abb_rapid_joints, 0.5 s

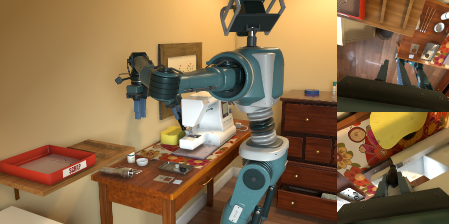R joints 82 35 -95 63 -91 97 -140, 519 -300 945, -29 -15 -94, -17 -96 21, 25. L joints 91 77 -79 123 97 -100 46, 358 328 1095, 1 0 -100, 1 -100 0, 24. Torso joints 468. Base. Camera -365 1397 1382, 48 -85 -21, -87 -49 -2
T_ROB_R: MoveAbsJ [81.8,35.0,-95.3,62.9,-91.3,97.3,-140.1], vmax, fine, tool0;
T_ROB_R: g_MoveTo 25.3;
T_ROB_L: MoveAbsJ [90.9,77.2,-78.9,122.6,96.6,-99.5,46.3], vmax, fine, tool0;
T_ROB_L: g_MoveTo 24.3;
Set_torso [468.5];
Set_base [0.0,0.0,0.0];

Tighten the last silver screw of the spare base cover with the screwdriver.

T_ROB_R: MoveAbsJ [81.2,35.5,-94.4,63.1,-91.7,97.4,-76.8], vmax, fine, tool0;
T_ROB_R: g_MoveTo 0.3;
T_ROB_L: MoveAbsJ [90.9,77.1,-78.8,122.5,96.7,-99.7,46.4], vmax, fine, tool0;
T_ROB_L: g_MoveTo 24.8;
Set_base [-0.2,0.0,0.0];
